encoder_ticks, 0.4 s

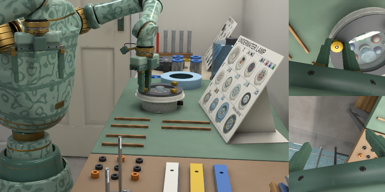R joints 125 83 -84 127 -127 143 -147, 358 -371 1037, -1 0 -100, 67 75 -1, 110. L joints 123 23 -114 105 129 -83 83, 477 78 907, 0 0 -100, 29 96 0, 24. Torso joints 233. Base. Camera 1089 -1316 1319, -39 88 -28, 91 40 0
3465,2995,1092,3493,606,3679,372,110,3453,2305,747,3243,3519,1102,2991,24,233,0,0,2048

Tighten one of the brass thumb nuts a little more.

3465,2995,1092,3493,606,3679,373,110,3370,2336,847,3243,3495,999,2532,12,233,0,0,2048
